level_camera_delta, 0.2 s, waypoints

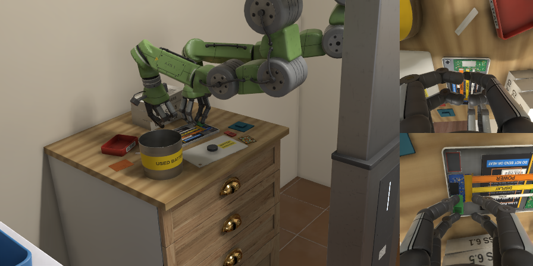R -58 705 1664, -5 100 -4, -77 -7 -63, 20, tips 19 -19 148, 18 17 147, -18 17 146, -18 -20 148. L -165 658 1528, 11 99 9, -64 0 77, 0, tips 0 0 147, 18 -11 108, -18 -11 108, -18 11 108. Base. Camera 1628, -2 41 91, 100 6 0

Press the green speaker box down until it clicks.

R501484500500498501500t500501499i500500500m500500500r500501499 L501499499500500500501t500500500i500499501m500500500r500500500 B500500500
